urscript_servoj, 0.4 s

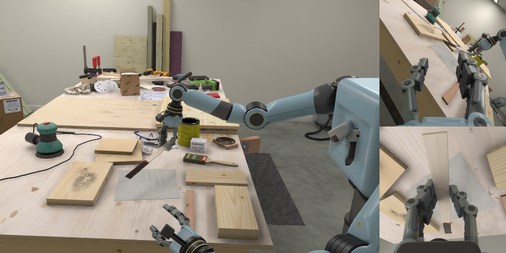R joints 67 6 44 8 -98 116, 707 -292 110, 20 6 -98, -86 49 -14, 21. L joints 36 23 62 105 -66 138, 673 254 131, 58 -82 -2, -62 -45 65, 50. Torso joints 435. Camera 605 1017 660, 1 -94 -33, -100 -2 3
servoj([1.1773, 0.1107, 0.7659, 0.1314, -1.7108, 2.0178]) # right
rq_move(203) # right
servoj([0.6211, 0.3940, 1.0741, 1.8296, -1.1481, 2.4054]) # left
rq_move(133) # left
set_torso([0.435])

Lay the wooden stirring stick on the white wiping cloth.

servoj([1.1304, 0.0797, 0.6827, 0.2096, -1.6052, 2.2762]) # right
rq_move(226) # right
